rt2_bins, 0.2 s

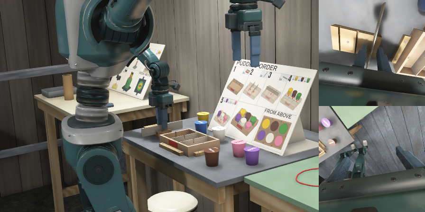R 340 -339 1174, 0 0 -100, 0 -100 0, 110. L 262 345 846, 0 0 -100, 30 -95 0, 24. Base. Camera -132 -1571 1367, 19 96 -22, 98 -21 -6

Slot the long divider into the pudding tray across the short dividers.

0 128 128 128 128 128 128 0 128 128 123 128 128 128 254 128 128 128
